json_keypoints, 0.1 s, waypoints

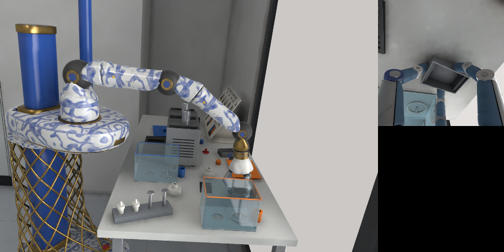R 669 244 745, 11 3 -99, 95 30 12, 60, tips 0 -38 146, 33 19 146, -33 19 146. Base. Camera 930 -784 1349, -42 85 -32, 88 47 9
{"arm": {"points": [655.5, 241.0, 864.0, 631.1, 232.4, 740.2, 707.1, 256.6, 749.5], "thumb": [0.0, -37.9, 145.9], "index": [33.4, 18.5, 146.1], "middle": [-33.5, 18.7, 146.1]}, "base": [0.0, 0.0, 0.000]}

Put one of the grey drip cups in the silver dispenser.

{"arm": {"points": [635.1, 240.6, 902.3, 617.5, 234.1, 779.2, 680.0, 254.0, 786.9], "thumb": [0.0, -26.7, 143.3], "index": [17.6, 9.8, 141.4], "middle": [-17.6, 9.9, 141.4]}, "base": [0.3, -0.1, 0.000]}
